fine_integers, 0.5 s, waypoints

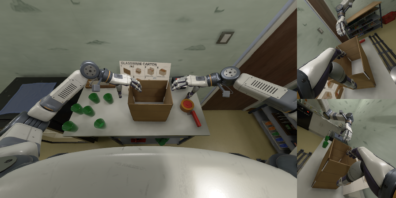R 456 -188 320, -1 43 -90, 21 88 42, 96, tips 15 -9 124, 21 102 125, 4 102 125, -13 103 122, -28 102 104. L 450 104 323, -6 -21 -98, -26 95 -19, 96, tips 15 13 123, 21 -106 124, 4 -107 125, -12 -107 122, -28 -105 102. Base. Head 0 57. Camera 120 0 777, 54 0 -84, 0 -100 0
45602,-18791,32034,-3224,-29923,-6815,9600,1495,-882,12389,2125,10224,12512,379,10242,12516,-1266,10304,12190,-2761,10206,10353,45048,10376,32307,3824,-30129,3053,9600,1530,1258,12287,2122,-10589,12413,402,-10662,12499,-1241,-10660,12163,-2824,-10470,10203,0,0,0,-2,10005

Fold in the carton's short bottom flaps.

43407,-22528,27104,-101,-30647,-6807,9600,1468,-1213,12312,2124,10578,12436,380,10648,12544,-1265,10709,12188,-2853,10427,10193,45553,8822,29704,368,-31395,1401,9600,1526,1264,12316,2115,-10596,12444,407,-10680,12496,-1233,-10575,12157,-2817,-10498,10212,0,2,-4,9,10001
